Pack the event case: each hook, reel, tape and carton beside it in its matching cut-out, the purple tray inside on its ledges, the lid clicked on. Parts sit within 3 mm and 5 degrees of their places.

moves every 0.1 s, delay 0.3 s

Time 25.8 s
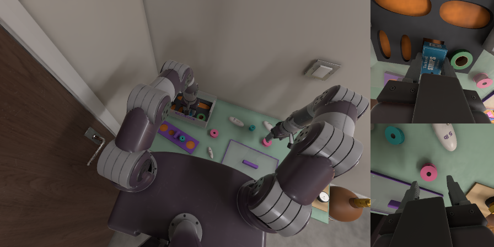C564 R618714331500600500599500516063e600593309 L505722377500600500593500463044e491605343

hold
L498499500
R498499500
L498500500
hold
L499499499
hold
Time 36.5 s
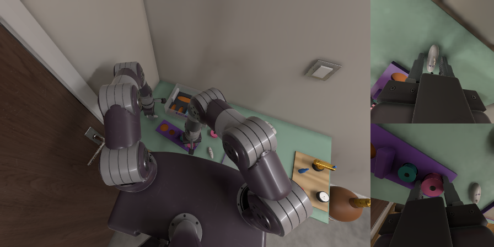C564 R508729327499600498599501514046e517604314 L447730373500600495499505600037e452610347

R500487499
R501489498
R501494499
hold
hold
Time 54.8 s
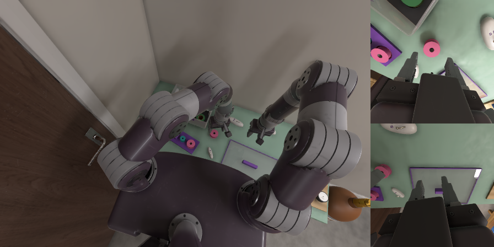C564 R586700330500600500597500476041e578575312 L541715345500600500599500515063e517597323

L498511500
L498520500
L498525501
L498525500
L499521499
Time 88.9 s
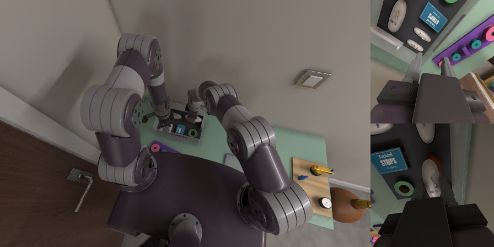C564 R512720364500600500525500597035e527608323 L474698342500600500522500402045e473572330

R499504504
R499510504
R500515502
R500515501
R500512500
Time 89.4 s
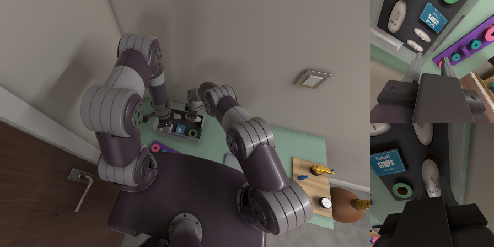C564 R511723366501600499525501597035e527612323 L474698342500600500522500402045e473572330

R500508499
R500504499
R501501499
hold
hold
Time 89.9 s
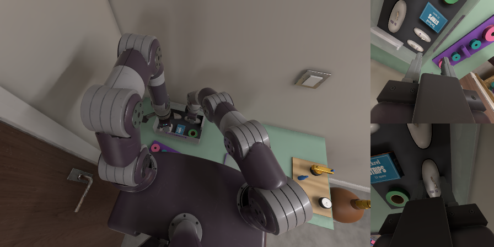C564 R511729367500600500525500597035e527620323 L474698342500600500522500402045e473572330

hold
R500499499500499500510
hold
hold
hold
R501496498 L501499496500499500500
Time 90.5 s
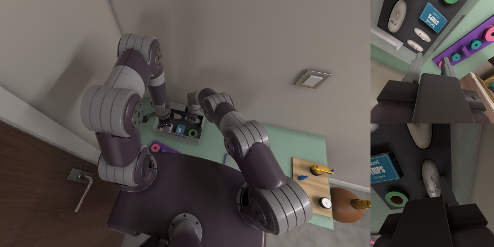C564 R511729367500600500524500597045e527620323 L474698342500600500522500402045e473572330

R501489498 L501500492500496500500e500500496
R500478498 L502501487500493500500e501502492
R499465495 L502502481500489500500
R502457491 L502503478500485500500
R508456488 L503503478500483500500
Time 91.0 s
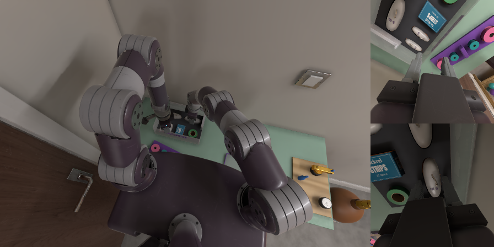C564 R511725366500600500524500597045e527614323 L475698339500600500527500404045e473572328

R517464480 L503503479500482500500
R526479469499501500500 L503503480500482500500
R532491461 L503502481500482499500
R534496459 L503502481500483499500
R534498459499501499500 L502503480500483500500
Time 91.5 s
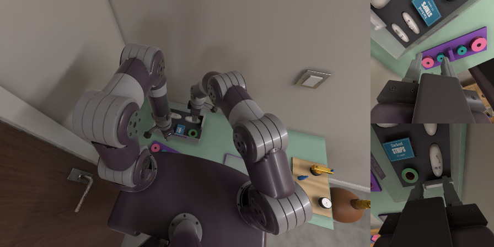C564 R518706357500600500524500597045e530590321 L476701328500600500556500417045e475574322

R535500459 L502504480500482500500
R535501459500502500500 L502505481500483500500
R535500458 L502506480500484499500
R534500459 L502507479500486499500
R534500459499501499500 L502510481500489500500
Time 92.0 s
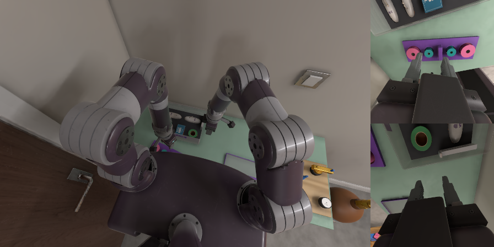C564 R536705336500600501526500596045e540580318 L477703318500600500580500441045e476577313

R535500458 L501511485499493500500
R535500459499501500500e532499498 L500510492
R534501459 L500507497
R534501459500501499500
R534500459500502498500 Le526509553
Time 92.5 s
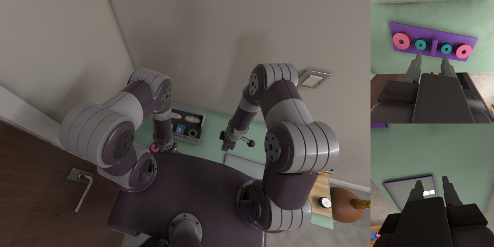C564 R555705315499600500528500596045e555578315 L478709310500600500590500456045e479582312

R534500458 Le526508553
R534502458499501499500 L500499498
R533503461
R529506465
R523509472
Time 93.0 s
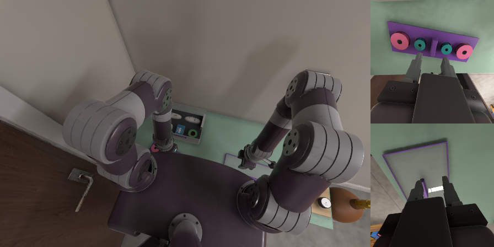C564 R573706293499600500530500595045e581581308 L478710310500600500589499455045e479583312

R515510480499501498500
R508509490
R503506496
hold
hold
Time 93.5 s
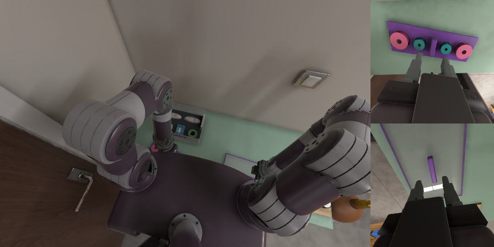C564 R583711281500600500531500595045e598587296 L478710310500600500589500455045e479583312

R499500500
hold
hold
hold
hold
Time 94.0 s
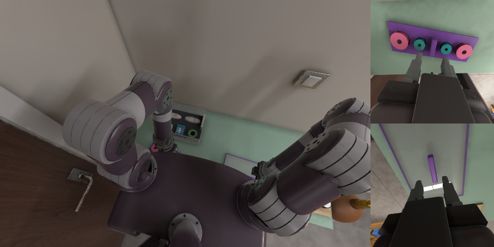C564 R584712281500600500531500595045e599588296 L478710310500600500589500455045e479583312

hold
hold
L498500500
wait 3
L501505501500499500477e504506507
L502512501e508514513
R499500500 L503522501500499500500
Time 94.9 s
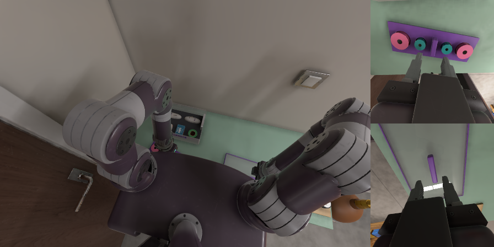C564 R584712281500600500531500595045e599588296 L478711310500600500589500455045e479584312

L502529502501499500500
R499499500e501500500 L501528501e510531518
Re502500500 L500523499e510527520
L499516499
L499509499
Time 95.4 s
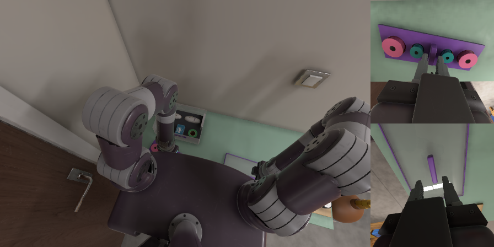C564 R583711281500600500531500595045e598587296 L479722311500600500590500457022e483596320

L499504499e501505504
hold
hold
hold
L500499499500500500478
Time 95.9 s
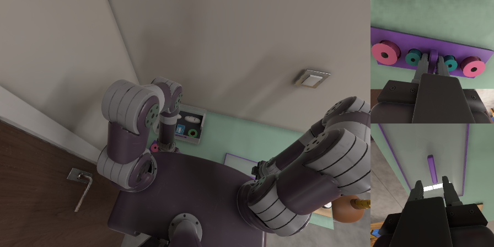C564 R583711281500600500531500595045e598587296 L479727311500600500590500457022e485602323

hold
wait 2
L499498500
L499493500
L499486499
L499473499
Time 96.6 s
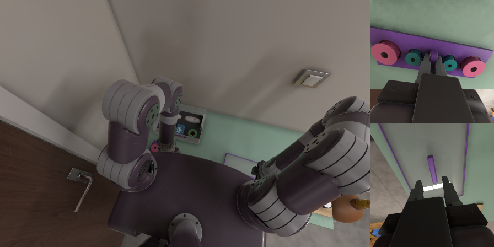C564 R583711281500600500531500595045e598587296 L479727311500600500590500457014e485601323

L500461500
L501455503
L502455509499499500500
L506465524499498500500
L510477537500497500500
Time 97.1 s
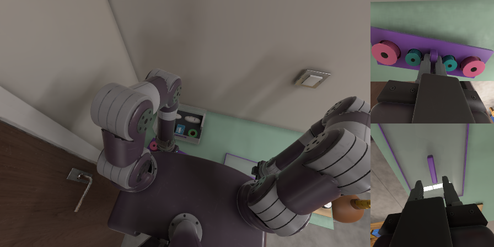C564 R583711281500600500531500595045e598587296 L479713311500600500590500457014e483584320

L512486546500495500500e499487513
L513492548500495500500e502496515
L514495549500495500500
L514495548501495499500
L513496548501495499500
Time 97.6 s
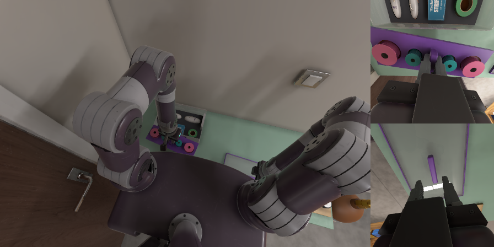C564 R583711281500600500531500595045e599588296 L484700329500600500593500463014e482573324

L512497547501495500500
L512498546501495500500
L512501543501496500500
L510505535
L507507526501499500500
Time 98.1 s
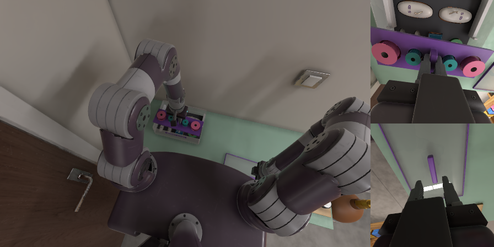C564 R583711281500600500531500595045e598587296 L491698356500600499596500472014e482577332

L504507515
L501506506
L500503501
hold
L499499499
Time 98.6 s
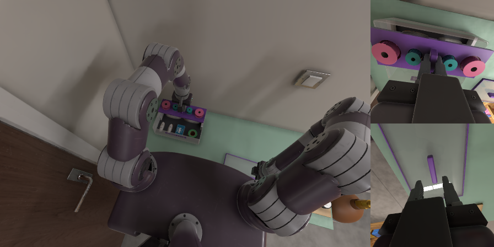C564 R583711280500600500531500595045e598587295 L494702371500600499597500475014e484585337

hold
R499500499500500500491
R498505500 L499500499
R498513501500499500500 L498502500500499499500
R497523502 L498506500
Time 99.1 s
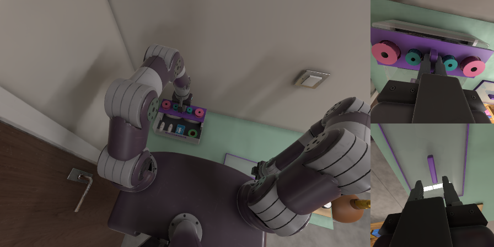C564 R583711280500600500531500595036e598588296 L494703371500600500597500475014e484585337

R496529502 L499509500
R497528501 L500512500
R498524500 L500514500
R499517499 L499515500
R500509499 L499515499
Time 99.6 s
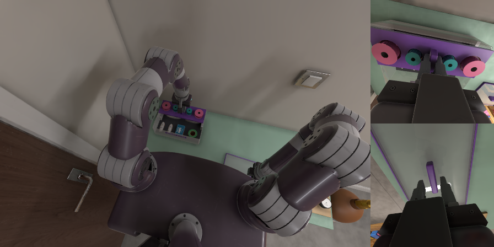C564 R582724281500600499530501595036e598601299 L494707371501600500597499476014e483589338

R500503499 L499513499
L499511499
L500507500
L500504499
hold
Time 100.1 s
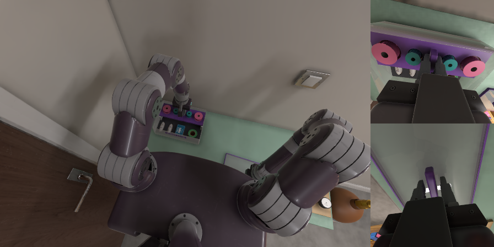C564 R582729281500600499530500595036e598606299 L494715372501600500597499476014e484597340

hold
L499500499
hold
R499499500500500500464 L499500499500500499510
L499500499500500499509
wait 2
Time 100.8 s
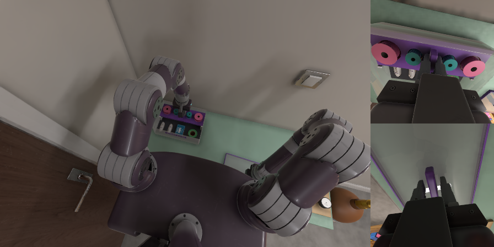C564 R582730282500600499530500595036e598606299 L494717372500600500597500475014e484598340

R500500499 L500498499
R500494499 L500493499
R500485499 L499486499
R499469499 L498476498
R498457500 L496470495
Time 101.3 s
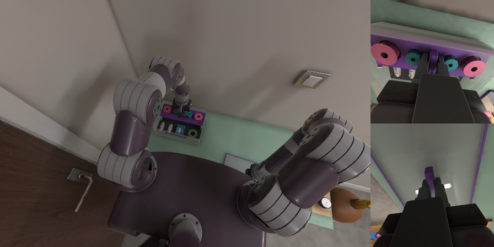C564 R582729282500600499530501595016e598605299 L494716371501600500597499475023e484597340

R493453504 L486474484500500501500
R485455510 L476481473
R473467521 L470488466e483479485
R464480531501499501500 L467493462
R459490536 L465495460
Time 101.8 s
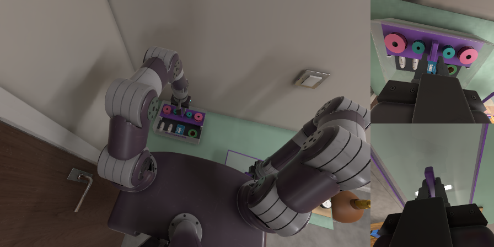C564 R580709283501600500530500595016e591583300 L490704367500600501597500475023e480583336

R457495536 L466496459
R457497536500499502500 L466497459
R458498536501498502500 L466497459
R459498535e476498502 L466497459e476492499
R459498536e483498498 L467497459e472494502
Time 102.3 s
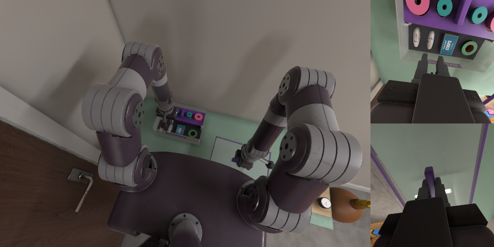C564 R561702300501600499530500595016e559575312 L474701346501600501597499475023e470575328

R459497536500499500500 L469497460e469497497
R458498535 L470497463
R458497535501499500500 L474497467
R459498534 L480498474
R459498536501499501500 L487499483
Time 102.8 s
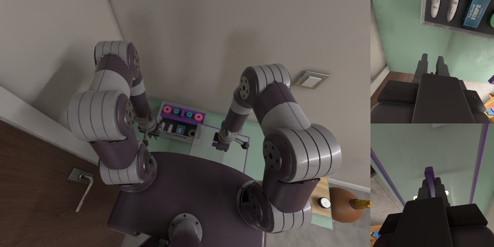C564 R539702319500600499528501596016e539575311 L456700324501600500597499475023e454573325

R459498536 L492499489
R459498535501499501500 L497499494
R459498535
R460499535501499501500e480519509 Le501500500
R462501533
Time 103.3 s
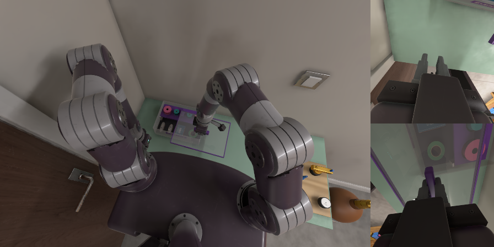C564 R517702339501600499527500596016e526581314 L448699314501600500597499475023e446573321

R468505527
R475508521
R485508513
R494507505
R498504501
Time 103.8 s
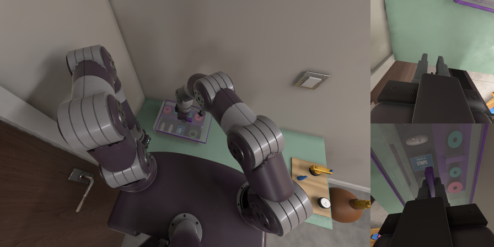C564 R497704355501600499526500597016e517594317 L448700314500600500597500475023e446573321

R500501500
hold
hold
hold
hold
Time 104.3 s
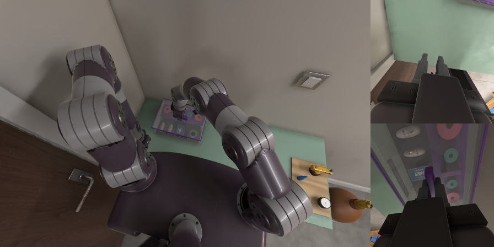C564 R494707358500600500525500597016e517597318 L448700314500600500597500475023e446573321

hold
R501498498 L501499498
hold
R501498499
L501499499
hold
R501500499499499500500
R500502501
R499505502
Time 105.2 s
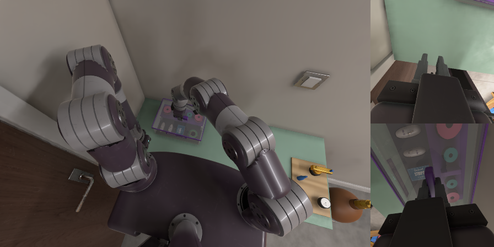C564 R494707358500600500526500597016e517597318 L448700314500600500597500475023e446573321

R499507501500500500500
R500507499
R501504499
R501502499
hold
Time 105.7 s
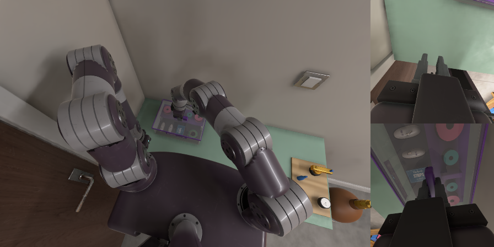C564 R494710359501600499525501597016e517601318 L448700314500600500597500475023e446573321

hold
R501503499
R501505499
R501508499
R501511499
R501512499
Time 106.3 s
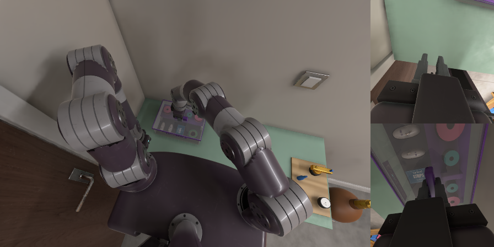C564 R494711360501600499525501597016e516602319 L448700314500600500597500475023e446573322

R501513499
hold
hold
R501509499
R501505499
R501501499
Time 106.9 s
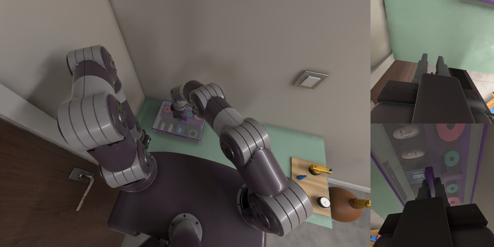C564 R493711361501600499525501597016e516603320 L448700315500600500597500475023e446573323

R501497499
R501496499
hold
hold
R501496499500500500540
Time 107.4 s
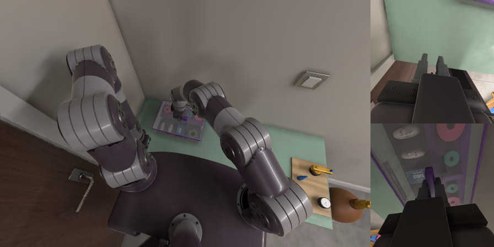C564 R494711359501600499525501597016e517602318 L448700314501600500597499475023e446573321

R501496499500500500540
R501498498500500500540
R501500498500500500519
hold
hold
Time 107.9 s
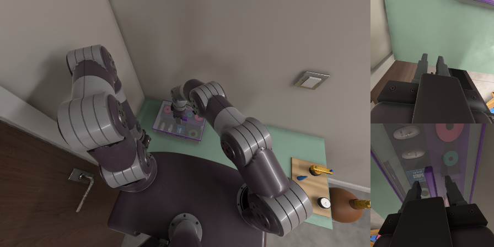C564 R494710359501600499525501597073e516601318 L448700314500600500597500475023e446573321

R501497498
R501491498
R501480498
R502467498
R508463490
R517468478
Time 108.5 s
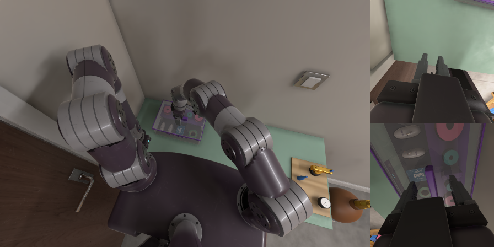C564 R494707359501600499524501597075e517597318 L448700314500600500597500475023e446573321

R524476469
R527484465
R526490467
R522493473
R516496480
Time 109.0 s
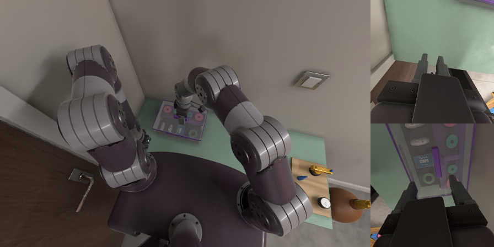C564 R501692350500600500524500597075e522576312 L449700314501600500597499475023e446573321

R510497487
R506498492
hold
hold
hold
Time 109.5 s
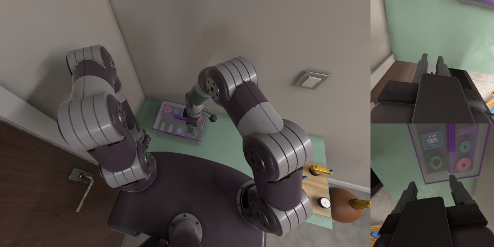C564 R510689339500600500524500597075e525570309 L448700314500600500597500475023e446573321

hold
hold
hold
hold
hold
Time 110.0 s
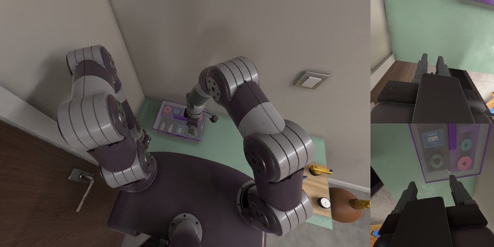C564 R510689338501600499524501597075e525570309 L448700314500600500597500475023e446573321

hold
hold
hold
hold
hold
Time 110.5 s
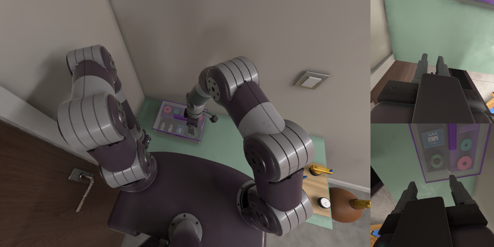C564 R510689338501600499524501597075e525570309 L448700314500600500597500475023e446573321

done
